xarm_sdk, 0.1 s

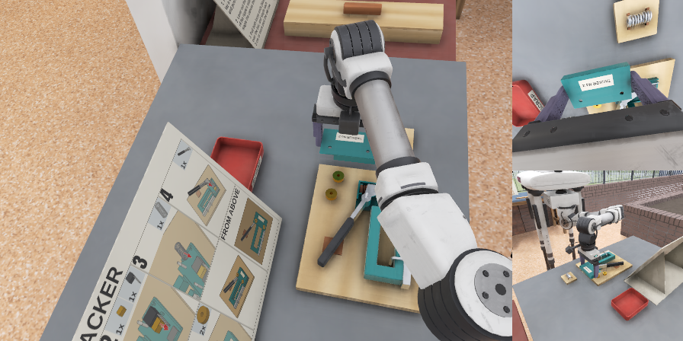R 718 -99 82, 0 0 -100, -99 -10 0, 100. Base. Camera 639 393 741, 28 -49 -83, -94 -33 -13
arm.set_servo_cartesian([717.9, -99.2, 81.9, 179.8, 0.2, -84.1])
arm.set_gripper_position(769)
base.move(0.0, 0.0, 0.0)

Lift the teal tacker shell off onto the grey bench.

arm.set_servo_cartesian([758.9, -129.4, 79.9, 180.2, 0.1, -84.0])
arm.set_gripper_position(692)
